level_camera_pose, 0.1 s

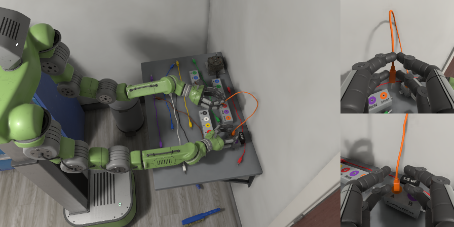R 225 1172 683, 81 24 54, 56 -1 -83, 21, tips 18 -18 147, 18 19 147, -18 19 147, -18 -19 147. L 173 1049 769, 93 17 -32, -31 -4 -95, 0, tips 18 5 146, 18 -8 146, -18 -21 147, -18 4 147. Base. Camera 1246, -5 82 56, 100 6 0
R556793421581524554556499417021t500500500i500500500m500500500r500500500 L543762442593517468469496405000t500500500i500500500m500500500r500500500 B500500500

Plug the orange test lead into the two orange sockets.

R551788417581526553555500417024t500498500i500501500m500501500r500499500 L554768444593517468469496405000t500490495i500514494m500516494r500484491
